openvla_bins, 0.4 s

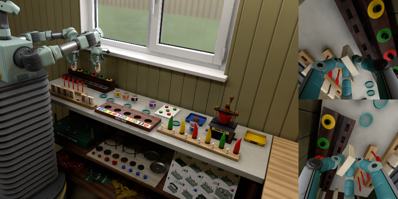R -404 -267 1909, -7 90 42, -66 27 -70, 6, tips 0 -16 146, 3 7 143, -6 7 143. L -617 -295 2003, -7 90 43, 50 -34 79, 7, tips 0 16 146, 6 -7 142, -4 -7 143. Base. Camera 809, 7 -90 -42

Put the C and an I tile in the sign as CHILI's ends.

152 185 146 132 105 117 62 128 128 128 128 128 128 128 128 128 166 164 151 129 131 129 60 128 128 128 128 128 128 128 128 128 128 128 128
